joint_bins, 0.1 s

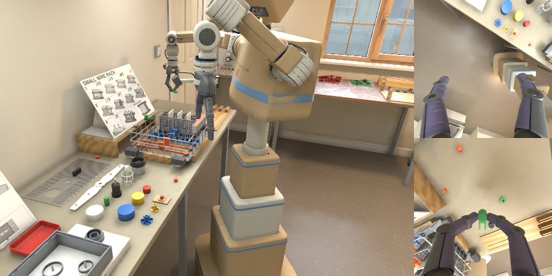R joints 101 76 -110 62 -83 7 -134, 301 -651 187, 0 0 -100, -87 -49 0, 12, tips 0 -16 145, 0 13 146. L joints 129 -12 104 93 84 38 -79, 369 415 399, 0 1 -100, 0 -100 -1, 126, tips 0 75 146, 0 -74 147. Torso joints 646. Base. Camera 561 1160 725, -24 -87 -43, -97 25 3

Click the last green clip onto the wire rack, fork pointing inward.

128 128 128 128 128 128 128 1 128 128 128 128 128 128 128 128 128 128 128 128 128 255 128 128 128 128 128 128 128 128 141 136
